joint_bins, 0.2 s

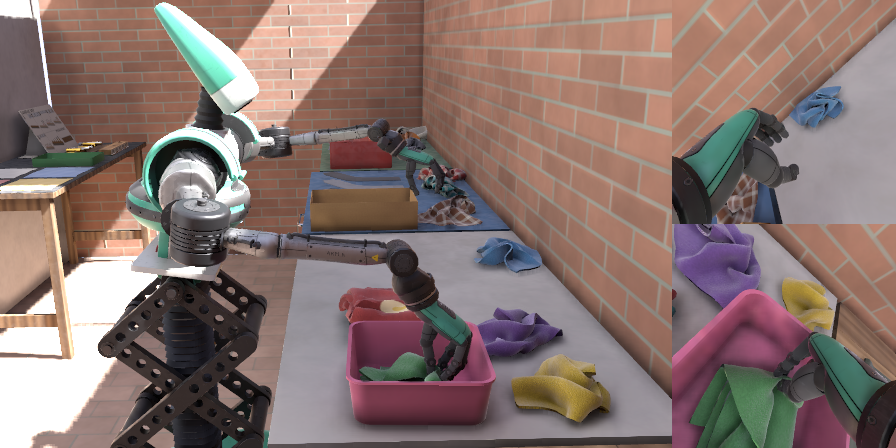R joints 64 80 -64 85 81 -55 9, 521 -499 46, -17 1 -99, 98 -6 -17, 1, tips 7 33 124, 21 46 124, 9 52 127, -13 49 122, -28 49 110. L joints 74 71 -59 98 71 -51 17, 612 345 178, 20 -4 -98, -96 18 -20, 45, tips 15 -17 124, 21 -77 125, 4 -77 125, -12 -77 121, -28 -79 110. Torso joints 222. Base. Camera 348 -1543 600, 0 96 -27, 100 0 -2

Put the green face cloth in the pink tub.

124 132 127 133 127 140 131 0 125 106 139 130 148 136 128 143 132 127 137 128 127 137 128 128 128 128 128 128 128 128 118 128 128 128 128 128 128 128 128 128 128 128 128 128 128 128 128 128 128 128
